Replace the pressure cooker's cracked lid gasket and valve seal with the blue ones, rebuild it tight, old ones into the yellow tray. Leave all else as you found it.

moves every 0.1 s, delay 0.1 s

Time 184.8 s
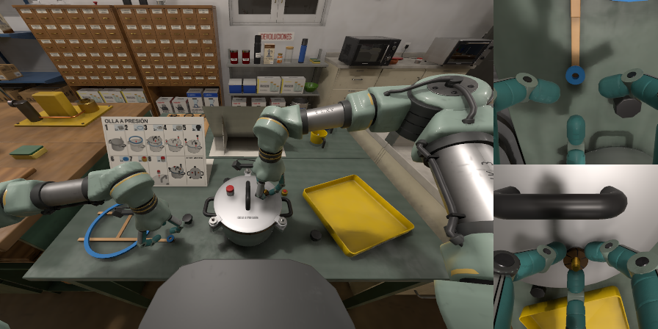C543 R514607333500600500550500586021t500481646i515509646m484509646e579529316 L434627309500600500450500586038t500532636i521488632m479488632e369563282 E500542

R501499499t500506497i491495495m510494495 Lt500488495i494503497m506503497
R501498499t500506497i490494495m510494495 L501500499t500498499i500499500m500500501
R501494499 L501504499t500501500
R501489499 L501511499t500502501
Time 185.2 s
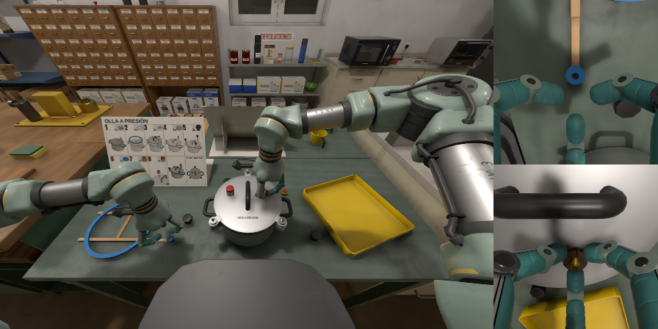C543 R514607333500600500550500586018t500482645i514508646m485508646e579529316 L434627309500600500450500586029t500524632i519489631m481489631e369563282 E500542

R501483499m510495495 L501520498i502499501
R501480499 L501525498
R501479498 L501524499
R501481498 L501519499
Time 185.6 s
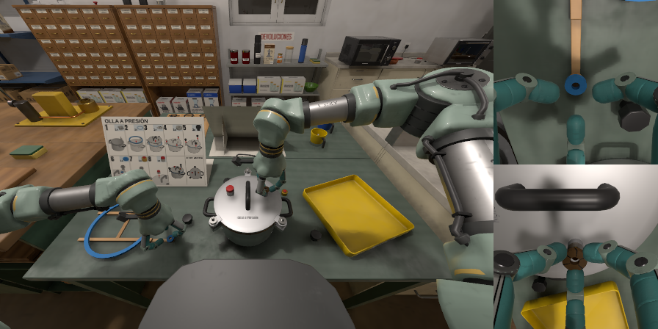C543 R514601333500600500550500586018t500482646i514508646m485508646e580526315 L434635309500600500450500586033t500525632i521488632m479488633e369568282 E500542

L501513499
R501494499 L501509499
hold
hold
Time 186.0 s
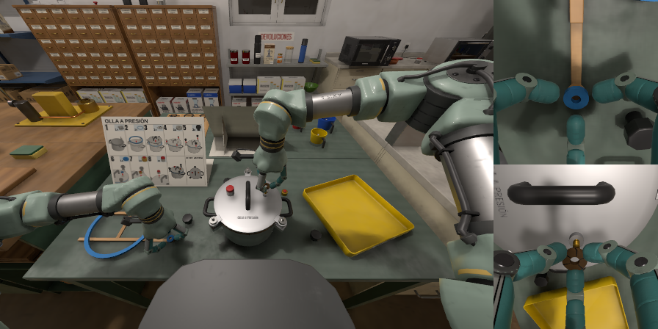C543 R514598333500600500550500586018t500482646i514508646m485508646e580524314 L434639309500600500450500586033t500525632i521488632m479488633e370570282 E500542

hold
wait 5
R506496498i492495496m509496496 L501498499t500493500i495503500m505503500
R514495498t500504498i493496497m507497497 Lt500497500i497502500m503501499
R530497497i495497497m506498497 Lt500497499i497502498m504502498
